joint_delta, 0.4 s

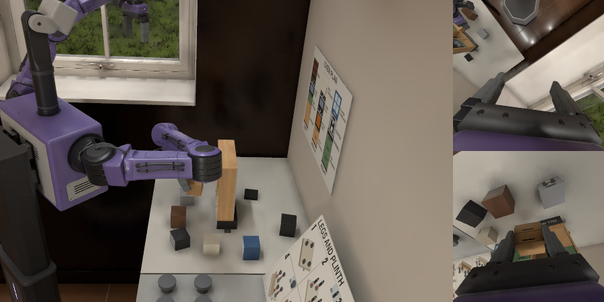R joints 100 53 70 130 -74 -112 166, 421 -218 141, 24 -31 -92, 79 62 -1, 56. L joints 153 3 18 44 44 -143 67, 526 202 565, 0 0 -100, 0 100 0, 94. Torso joints 830. Base. Camera -461 -1190 1069, 64 57 -51, 69 -72 5

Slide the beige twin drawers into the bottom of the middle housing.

R429498495412390582405490 L500500500496505493505500 T498 B500500500
